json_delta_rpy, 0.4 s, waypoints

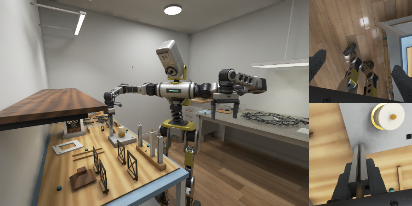R 333 -435 154, 0 0 -100, 50 87 0, 22. L 328 350 291, 0 0 -100, 56 -83 0, 110. Base. Camera 1116 346 486, -88 -44 -17, -45 89 -1

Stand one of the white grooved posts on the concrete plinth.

{"right": {"position": {"x": 0.2, "y": 0.0, "z": -0.7}, "grip": 0.39}, "left": {"position": {"x": 0.1, "y": -0.2, "z": 0.0}}}
